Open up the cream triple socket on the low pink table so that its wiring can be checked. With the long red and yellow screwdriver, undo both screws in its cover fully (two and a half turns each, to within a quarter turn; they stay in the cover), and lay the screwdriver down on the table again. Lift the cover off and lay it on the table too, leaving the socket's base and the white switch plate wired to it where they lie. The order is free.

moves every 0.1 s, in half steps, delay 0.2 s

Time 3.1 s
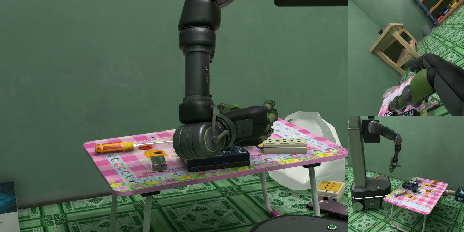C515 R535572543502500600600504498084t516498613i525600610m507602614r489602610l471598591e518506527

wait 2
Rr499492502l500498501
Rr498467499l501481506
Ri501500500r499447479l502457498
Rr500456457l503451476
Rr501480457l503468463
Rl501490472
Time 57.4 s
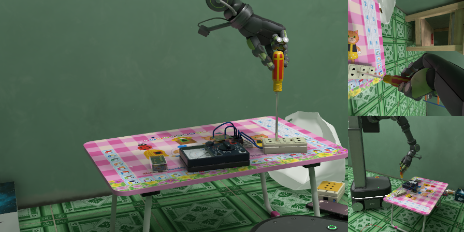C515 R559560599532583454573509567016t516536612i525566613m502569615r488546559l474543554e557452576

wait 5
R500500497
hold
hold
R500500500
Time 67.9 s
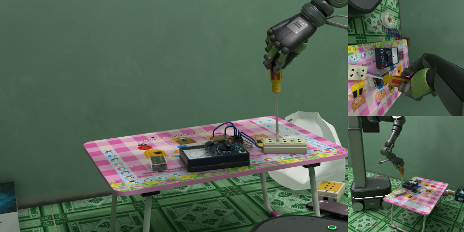C515 R561560595465582545430510429016t516536612i525566613m502569615r488546559l474543554e547463572

hold
hold
R497498500
R497494500
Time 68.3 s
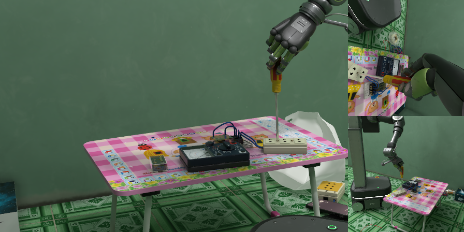C515 R562560596458583538444509418016t516536612i525566613m502569615r488546559l474543554e548464572

R497488500
R498484499500502500500
R498488496500516500500
R496494495500536500500
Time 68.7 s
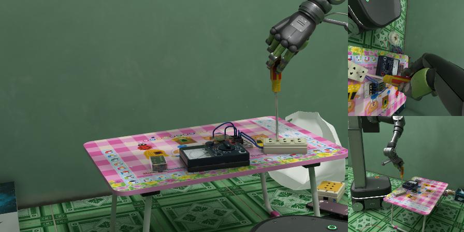C515 R561559596458583538444509418016t516535612i525566613m502569615r488546559l474543554e547463572

R492498494500562500500e504464505
R491498496500580500500
R489498494500588500500
R491498496501590498500
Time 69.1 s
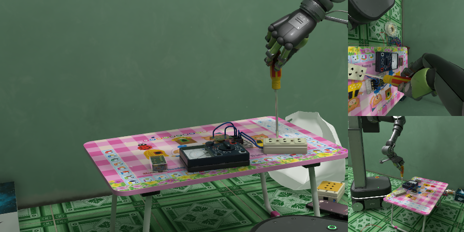C515 R561558595472583549421509439016t516535612i525566613m502569615r488546559l474543554e547456573

R490498497501590498500
R487498500502590501500
R488498503502592501500
R489498504501592498500
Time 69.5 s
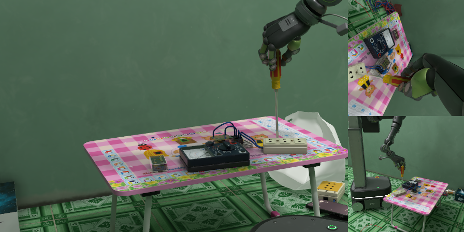C515 R560558595507583556400510498016t516535612i525566613m502569615r488546559l474543554e548447573

R492498504501590498500
R492498507501590498500
R494498511503590500500e495486494
R494498511503592500500
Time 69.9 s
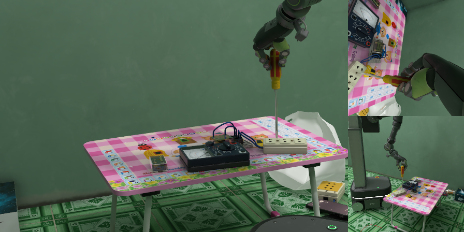C515 R558559596539583541419510558016t516535612i525566613m502569615r488546559l474543554e547442571

R497498510501592498500
R497498510500590500500
R499498512503590500500e506506505
R502498511503592500500
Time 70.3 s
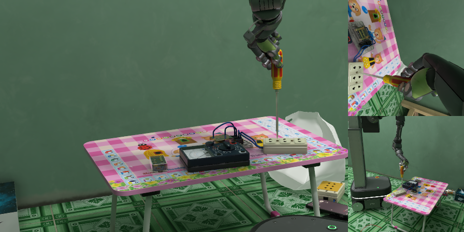C515 R558559597556582509470510595016t516535612i525566613m502569615r488546559l474543554e544440570

R504500511501592498500
R506500509500588500500
R506500505498574499500
R506498502500554500500
